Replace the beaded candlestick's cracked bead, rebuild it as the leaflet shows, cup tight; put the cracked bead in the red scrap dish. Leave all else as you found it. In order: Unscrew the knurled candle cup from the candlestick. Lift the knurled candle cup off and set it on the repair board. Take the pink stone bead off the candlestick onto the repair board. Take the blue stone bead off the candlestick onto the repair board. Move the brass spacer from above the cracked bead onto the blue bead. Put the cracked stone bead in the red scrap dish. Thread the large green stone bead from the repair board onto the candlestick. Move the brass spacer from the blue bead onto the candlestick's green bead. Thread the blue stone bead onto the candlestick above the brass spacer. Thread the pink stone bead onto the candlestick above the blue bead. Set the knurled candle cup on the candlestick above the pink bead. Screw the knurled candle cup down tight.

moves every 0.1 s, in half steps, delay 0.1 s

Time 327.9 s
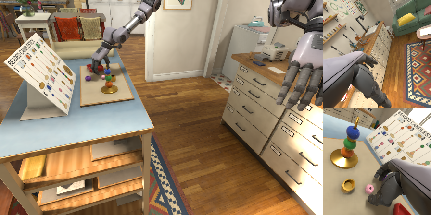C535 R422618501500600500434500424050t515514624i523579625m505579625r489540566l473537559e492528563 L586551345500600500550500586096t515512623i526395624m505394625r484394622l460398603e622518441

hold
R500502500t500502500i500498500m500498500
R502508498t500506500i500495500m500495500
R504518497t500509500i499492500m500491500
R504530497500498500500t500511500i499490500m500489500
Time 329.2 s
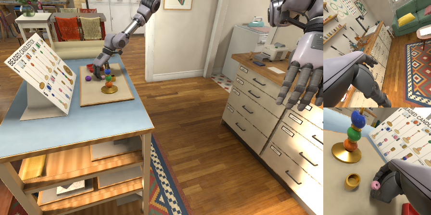C535 R423627501500600500435500424021t515528624i522565625m505564625r489540563l473537557e491529555 L586551345500600500550500586096t515512623i526395624m505394625r484394622l460398603e622518441

Rt501513497m500495498r500500497l500500498
R500494500i499492498l500500498
R500482500r500500497l500500498
R501466494
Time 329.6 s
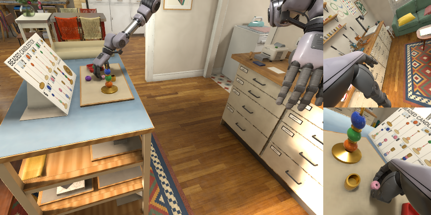C535 R423625501500600500435500424021t514528624i522565625m505564625r489540560l473537555e491529557 L586551345500600500550500586096t515512623i526395624m505394625r484394622l460398603e622518441

R506448485r500501497l500501498
R514434472
R522422460
R527420449r500501499l500501498
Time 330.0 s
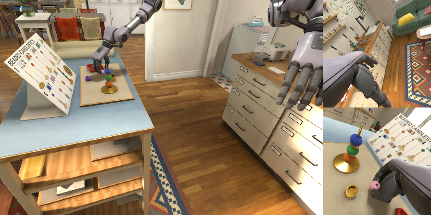C535 R426611495500600500435500424021t514528624i522565625m505564625r488541557l473538553e495528564 L586551345500600500550500586096t515512623i526395624m505394625r484394622l460398603e622518441

R528422445
R531424439
R533430436r500501499l500501499
R535436434
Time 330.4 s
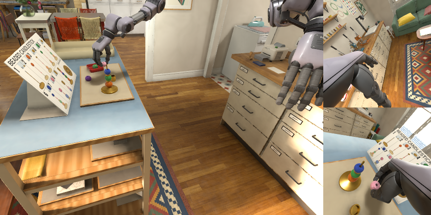C535 R432596484500600500435500424021t514528624i522565625m505564625r488542557l472539551e498529563 L586551345500600500550500586096t515512623i526395624m505394625r484394622l460398603e622518441

R534446432
R530468443
R520488459
R511502478
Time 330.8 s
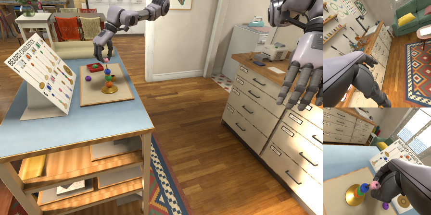C535 R438587471500600500435500424021t514528624i522565625m505564625r488543556l472540550e505532553 L586551345500600500550500586096t515512623i526395624m505394625r484394622l460398603e622518441

hold
hold
hold
R502506500
R502514500
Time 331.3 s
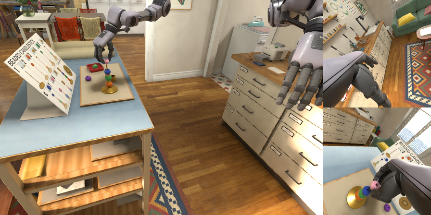C535 R439587469500600500435500424021t514528624i522565625m505564625r488543556l472540550e506532550 L586551345500600500550500586096t515512623i526395624m505394625r484394622l460398603e622518441

R502518500
R500520500
R500526500
R500528500
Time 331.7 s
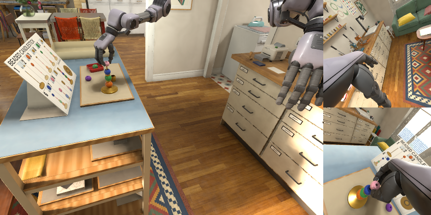C535 R440591469500600500435500424021t514529624i522565625m505564625r488543556l472540550e506532550 L586551345500600500550500586096t515512623i526395624m505394625r484394622l460398603e622518441

R502522500
R502516500
hold
Rt503512497m500495499
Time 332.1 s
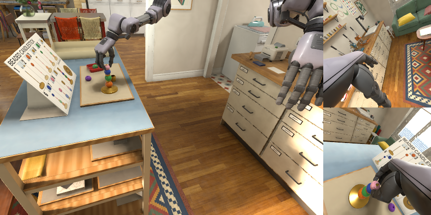C535 R440596469500600500435500424021t514529624i522565625m505564625r488543556l472540550e507532549 L586551345500600500550500586096t515512623i526395624m505394625r484394622l460398603e622518441

hold
hold
Rt501506499i500496499m500498499
R500500502t499500500i500499500m500500499
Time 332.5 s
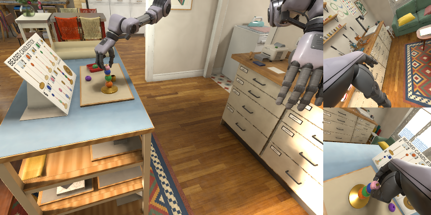C535 R440596469500600500435500424021t515528624i522565625m505564625r488543556l472540550e507532549 L586551345500600500550500586096t515512623i526395624m505394625r484394622l460398603e622518441

Ri500501500m500501500
R502496500t500499500m500501500
R502484500i500501500m500501500
R500470500t500499500i500501500m500501500
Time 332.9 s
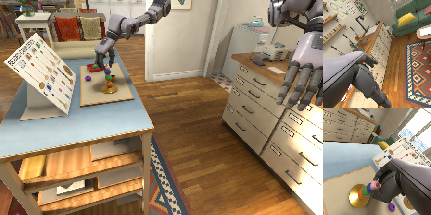C535 R440595469500600500435500424024t514527624i522567625m505566625r488543556l472540550e507532549 L586551345500600500550500586096t515512623i526395624m505394625r484394622l460398603e622518441

R498456500t500495500i500505500m500505500
R499452504t500492500i501508500m500509500r500498505l500499504
R500472524t501489500i501510500m500512500r500499505l501498506
R499502549t501491500i501509500m500510500r500499505l501498507
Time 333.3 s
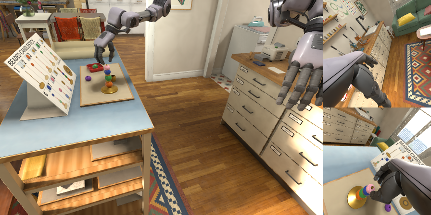C535 R440586470500600499435499424036t514521624i523573626m505572625r488541558l472539552e506532553 L586551345500600500550500586096t515512623i526395624m505394625r484394622l460398603e622518441

R496530571r500499506
R496552583l500500503
R496570581r500499504
R496582569l500500501
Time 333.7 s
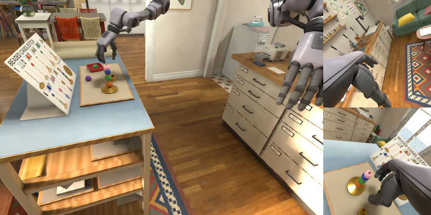C535 R439594486500600500435500424051t515514624i523580625m505580625r489540565l473538559e505529568 L586551345500600500550500586096t515512623i526395624m505394625r484394622l460398603e622518441

R497590551
R499590536
R500566516
R501544506
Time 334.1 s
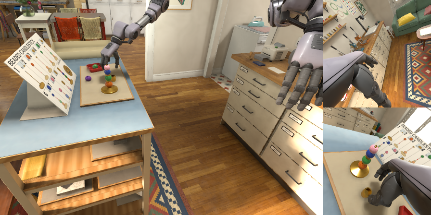C535 R439613496500600500435500424051t515514624i523580625m505580625r489540566l473538559e504530567 L586551345500600500550500586096t515512623i526395624m505394625r484394622l460398603e622518441

R500520502
R500506500
hold
hold
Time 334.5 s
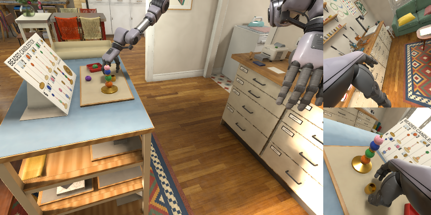C535 R439617497500600500435500424051t515514624i523580625m505580625r489540566l473538559e504530565 L586551345500600500550500586096t515512623i526395624m505394625r484394622l460398603e622518441

R502508500t500502500i500498500m500498500
R502516500t500505500i499495500m500495500
R502526498t500509500i499491500m500492500
R502534500t500511500i499490500m500490500
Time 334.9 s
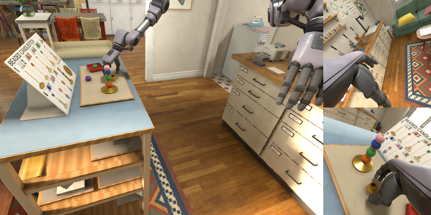C535 R439620496500600500435500424042t515518624i523575626m505576625r489540566l473538559e504530563 L586551345500600500550500586096t515512623i526395624m505394625r484394622l460398603e622518441

R502528500t500511500i499489500m500489500
R500518500t500510500i499494500m500493500
Rt500503500i499494500m500495500
Ri500497499m500499499
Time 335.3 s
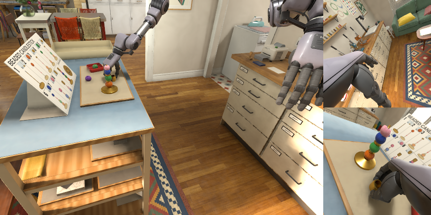C535 R439624496500600500435500424025t514526625i522567626m505566626r489540566l473538559e504531560 L586551345500600500550500586096t515512623i526395624m505394625r484394622l460398603e622518441

R500502500t501508497i500494498m500497498r500500498l500500499
Rt502515495i499492497m500494497r500500497l500500497
R500498500t502517495i499492498m500493498
R500484500i499491498r500500497
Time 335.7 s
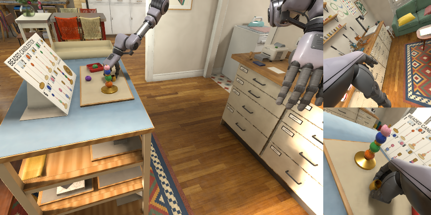C535 R439625496500600500435500424023t515528624i522566625m505565625r489540563l473538557e504531560 L586551345500600500550500586096t515512623i526395624m505394625r484394622l460398603e622518441

R498466498500496500500r500500497l500500498
R497442494502470500500l500500498
R498424486502442500500r500500497l500500498
R498418476500418500500l500501498
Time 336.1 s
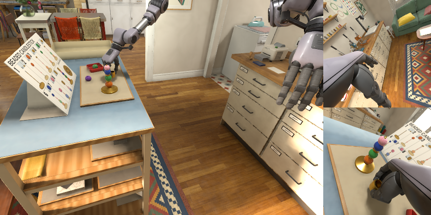C535 R439613495500600501453501412023t515528624i522566626m505565625r489540560l473538555e500529568 L586551345500600500550500586096t515512623i526395624m505394625r484394622l460398603e622518441

R501422467498404498500r500501497l500501498
R500430462497398496500
R500440462499398496500r500501498l500501498
R500444460500398498500
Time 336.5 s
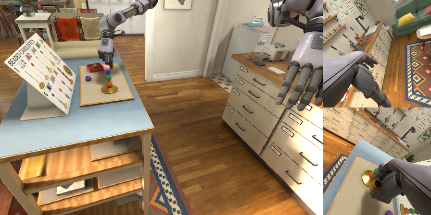C535 R439599488499600501524501403023t515528624i522566626m505565625r488541557l473539552e483524566 L586551345500600500550500586096t515512623i526395624m505394625r484394622l460398603e622518441

R498450460500398498500
R498458462499400496500r500502499l500501499
R500462460501400496500
R500466460502400498500
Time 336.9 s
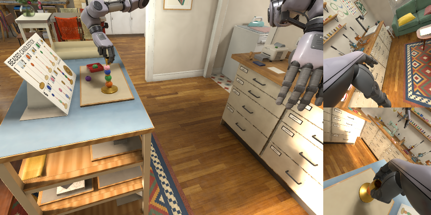C535 R439590480499600500584500446023t515528624i522566626m505565625r488543556l472540551e473522543 L586551345500600500550500586096t515512623i526395624m505394625r484394622l460398603e622518441

R502468457502398500500
R500476460502404500500
R502482461502410498500
R502492471502438500500
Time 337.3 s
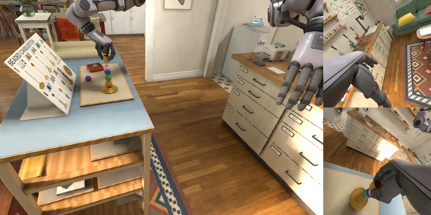C535 R439585471500600499599500515023t515528624i522566626m505565625r488543556l472540551e473514514 L586551345500600500550500586096t515512623i526395624m505394625r484394622l460398603e622518441

R503502481502468500500
R503506493502486500500
hold
hold
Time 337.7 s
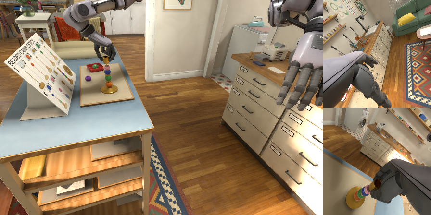C535 R439585469501600500596500530023t515528624i522566626m505565625r488543556l472540551e473511506 L586551345500600500550500586096t515512623i526395624m505394625r484394622l460398603e622518441

R500504500
R500510500500498502500
R500512500500482502500
R500510498502468500500
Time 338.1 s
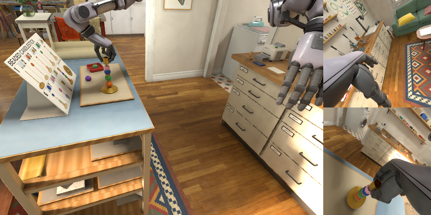C535 R439587469500600500594500535023t515528624i522566626m505565625r488543556l472540551e474510504 L586551345500600500550500586096t515512623i526395624m505394625r484394622l460398603e622518441

R502508498502466500500
R500506498500472500500
R502504500500484500500
R502502498
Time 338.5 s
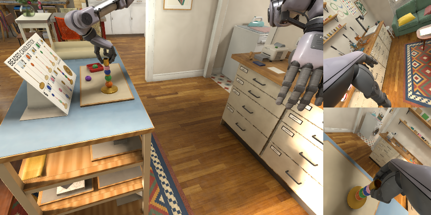C535 R439588469500600501585499552022t516528624i522566626m505565625r488543556l472540551e474506498 L586551345500600500550500586096t515512623i526395624m505394625r484394622l460398603e622518441

hold
hold
R500502500500524502500
R500504500498552502500t499515496i499490497
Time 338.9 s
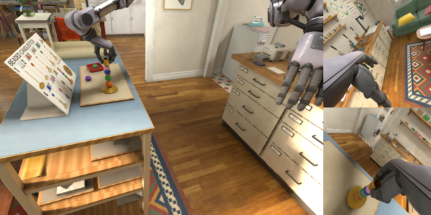C535 R439588469500600501588500547022t516528624i522566626m505565625r488543556l472540551e474506499 L586551345500600500550500586096t515512623i526395624m505394625r484394622l460398603e622518441

R500504500498580500500
R500504500498602500500
R500504500498612500500
R500504500498612500500
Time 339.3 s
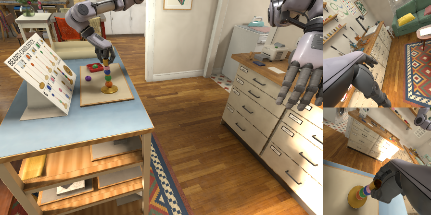C535 R439588469499600501598501480022t514528624i522566625m505565625r488543556l472540551e473517519 L586551345500600500550500586096t515512623i526395624m505394625r484394622l460398603e622517441

R498504500498612500500
R500504502496610501500
R500504502496610501500
R500504502498610500500
